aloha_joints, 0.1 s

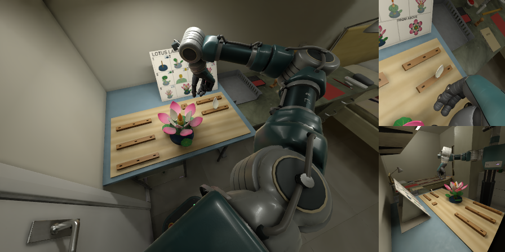R joints 97 74 -92 113 77 -106 122, 447 -352 231, -4 28 -96, 5 -96 -29, 20, tips 15 29 125, 24 64 125, 6 65 125, -10 40 66, -21 39 60. Torso joints 733. Base. Head -37 55. Camera 110 -48 624, 45 -34 -82, -61 -79 0
[1.695, 1.298, -1.604, 1.967, 1.345, -1.858, 2.129, 0.21, 0.015, 0.029, 0.125, 0.024, 0.064, 0.125, 0.006, 0.065, 0.125, -0.010, 0.040, 0.066, -0.021, 0.039, 0.060, 0.733, 0.000, 0.000, 0.000, -0.653, 0.963]

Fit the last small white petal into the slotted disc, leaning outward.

[1.692, 1.399, -1.580, 1.848, 1.277, -1.713, 1.602, 0.21, 0.015, 0.029, 0.125, 0.024, 0.065, 0.125, 0.006, 0.065, 0.125, -0.010, 0.040, 0.066, -0.021, 0.039, 0.060, 0.734, 0.000, 0.000, 0.000, -0.650, 0.962]
